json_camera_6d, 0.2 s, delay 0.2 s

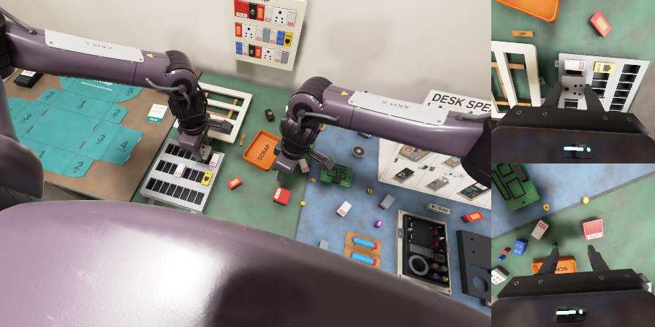R 119 20 693, 0 46 89, -54 75 -38, 56. L -134 -42 720, 0 46 89, -30 85 -44, 44. Base. Camera 715, 0 -46 -89
{"right": {"position": [0.119, 0.020, 0.693], "rotation": [0.843, 0.477, -0.246, -0.537, 0.752, -0.383], "gripper": 0.056}, "left": {"position": [-0.134, -0.042, 0.720], "rotation": [0.954, 0.267, -0.138, -0.300, 0.848, -0.436], "gripper": 0.044}, "base": [0.000, 0.000, 0.000]}

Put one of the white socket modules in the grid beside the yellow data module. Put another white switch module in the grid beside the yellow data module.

{"right": {"position": [0.120, 0.020, 0.693], "rotation": [0.843, 0.478, -0.245, -0.537, 0.751, -0.383], "gripper": 0.056}, "left": {"position": [-0.132, -0.042, 0.720], "rotation": [0.954, 0.268, -0.138, -0.301, 0.848, -0.435], "gripper": 0.034}, "base": [0.000, 0.000, 0.000]}
